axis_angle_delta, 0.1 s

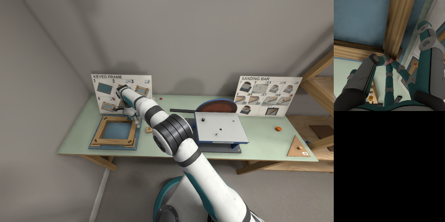R 207 699 53, 0 0 -100, 99 -10 0, 8, tips 0 -12 147, 93 -30 143, 7 10 147, -7 9 147, -93 -30 143. Base. Camera -1 237 734, 47 37 -80, 62 -78 0

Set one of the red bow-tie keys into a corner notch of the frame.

position: -0.1 0.1 -0.4; gripper: 0.0; thumb: 0.1 0.7 -0.4; index: 0.0 0.0 0.0; middle: -0.3 -0.6 -0.3; ring: -0.1 -0.4 -0.2; little: 0.0 0.0 0.0
base: 0.0 0.0 0.0
